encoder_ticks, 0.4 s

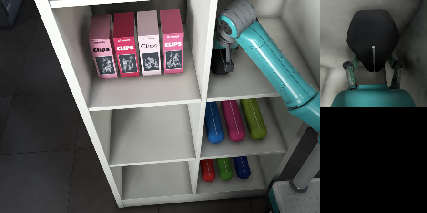R joints 47 17 106 -18 -100 36, 664 -493 28, 3 -48 -87, 100 1 3, 72. Camera 873 266 700, -1 -63 -78, -100 7 -5
2582,2239,3259,1841,915,2460,72

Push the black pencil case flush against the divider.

2582,2241,3272,1842,908,2457,74
